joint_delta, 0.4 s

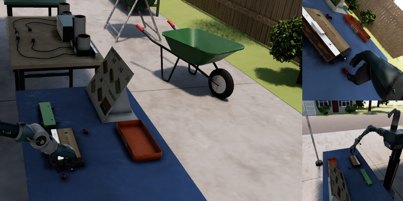R joints 11 87 -42 105 79 -22 -1, 451 -380 51, 4 2 -100, 94 34 4, 28, tips 15 26 124, 23 68 125, 7 69 125, -10 41 63, -22 40 57. Torso joints 782. Base. Camera 266 -1697 999, 34 84 -43, 94 -33 8

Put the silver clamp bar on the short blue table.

R504539501620171487877499t500500501i500500500m500500500r500500503l500500501 B500500500
